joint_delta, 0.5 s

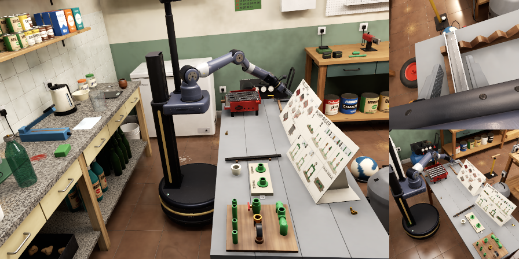R joints -30 86 36 -64 26 -99, 778 309 65, 76 -1 -65, -1 -100 1, 40. Torso joints 586. Base. Camera 406 -1937 914, -16 88 -44, 99 13 -10

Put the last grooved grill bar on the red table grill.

R501547456495498505500 B500500500
